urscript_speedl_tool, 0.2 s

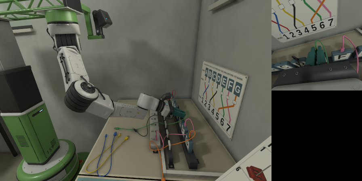R 237 391 606, 91 41 -4, -9 12 -99, 10. Base. Camera 514, -2 36 93, 100 6 0

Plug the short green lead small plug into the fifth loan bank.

speedl(in_tool([-0.011, -0.006, -0.006, -0.14, 0.53, -0.30]), a=5)
rq_move(254)
set_base([0.000, 0.000, 0.00])
